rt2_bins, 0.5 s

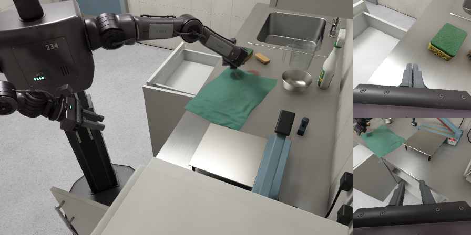R 314 115 1148, 6 78 -62, 100 -8 0, 32. L -126 837 929, -70 26 -67, 35 94 -1, 2. Camera 1027 155 1788, -69 22 -69, 34 94 -4

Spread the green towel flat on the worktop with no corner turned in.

0 128 128 128 128 128 128 181 128 128 128 128 128 128 172
